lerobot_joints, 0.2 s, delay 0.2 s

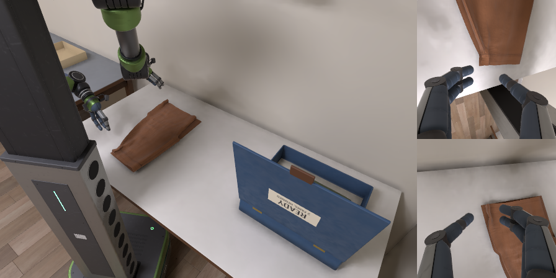R joints -20 25 53 -6 -43 138, 658 -93 136, 23 -47 -85, -59 -76 26, 45, tips 0 -32 146, 12 31 147, -12 31 147. L joints -10 -16 94 60 -105 67, 256 42 135, -22 -36 -91, -52 -75 42, 45, tips 0 32 146, 12 -31 147, -12 -31 147. Torso joints 843. Base. Camera -646 -561 965, 73 9 -67, 15 -99 2
{"right_j1.pos": -20.3, "right_j2.pos": 24.5, "right_j3.pos": 52.5, "right_j4.pos": -6.2, "right_j5.pos": -42.7, "right_j6.pos": 138.0, "right_grip.pos": 36, "right_thumb_x.pos": 0.0, "right_thumb_y.pos": -31.6, "right_thumb_z.pos": 145.5, "right_index_x.pos": 11.5, "right_index_y.pos": 30.7, "right_index_z.pos": 146.7, "right_middle_x.pos": -11.5, "right_middle_y.pos": 30.6, "right_middle_z.pos": 146.9, "left_j1.pos": -10.0, "left_j2.pos": -15.7, "left_j3.pos": 94.2, "left_j4.pos": 59.6, "left_j5.pos": -105.3, "left_j6.pos": 67.3, "left_grip.pos": 36, "left_thumb_x.pos": 0.0, "left_thumb_y.pos": 31.6, "left_thumb_z.pos": 145.8, "left_index_x.pos": 11.5, "left_index_y.pos": -30.7, "left_index_z.pos": 147.0, "left_middle_x.pos": -11.5, "left_middle_y.pos": -31.0, "left_middle_z.pos": 146.9, "t1.pos": 843.2, "forward.pos": 0.0, "left.pos": 0.0, "turn_left.pos": 0.0}

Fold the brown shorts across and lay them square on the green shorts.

{"right_j1.pos": -20.3, "right_j2.pos": 24.4, "right_j3.pos": 52.7, "right_j4.pos": -6.2, "right_j5.pos": -42.7, "right_j6.pos": 138.0, "right_grip.pos": 36, "right_thumb_x.pos": 0.0, "right_thumb_y.pos": -31.4, "right_thumb_z.pos": 145.5, "right_index_x.pos": 11.5, "right_index_y.pos": 30.6, "right_index_z.pos": 147.1, "right_middle_x.pos": -11.5, "right_middle_y.pos": 30.8, "right_middle_z.pos": 146.9, "left_j1.pos": -10.0, "left_j2.pos": -15.8, "left_j3.pos": 94.3, "left_j4.pos": 59.6, "left_j5.pos": -105.3, "left_j6.pos": 67.3, "left_grip.pos": 36, "left_thumb_x.pos": 0.0, "left_thumb_y.pos": 31.4, "left_thumb_z.pos": 145.8, "left_index_x.pos": 11.5, "left_index_y.pos": -30.4, "left_index_z.pos": 146.9, "left_middle_x.pos": -11.5, "left_middle_y.pos": -31.6, "left_middle_z.pos": 146.9, "t1.pos": 843.2, "forward.pos": -7.7, "left.pos": 21.3, "turn_left.pos": -8.1}
